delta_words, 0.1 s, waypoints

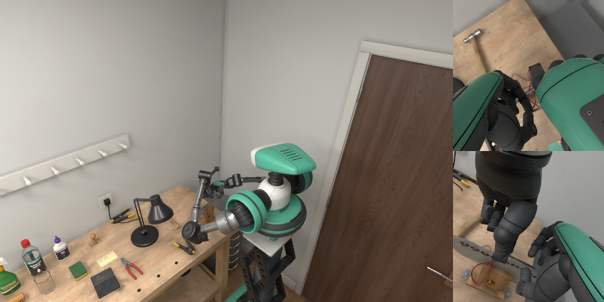R -33 1162 1361, -24 97 0, -70 -17 70, 9, tips 18 29 107, 18 62 108, 7 44 69, -10 42 60, -22 40 54. L -57 1165 1331, 44 88 -16, 63 -43 -65, 0, tips 17 -38 106, 20 -51 108, 6 -44 68, -10 -41 60, -21 -40 55. Base. Camera 1406, 2 52 85, 100 -3 0

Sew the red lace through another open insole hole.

R up 1 tipaway 0 close 1t500502499i500501501m500500504r500500504l500499504 L left 1 away 1 tipleft 1 open 1t503489493i502510493m500500498r500500499l500499498 B500500500
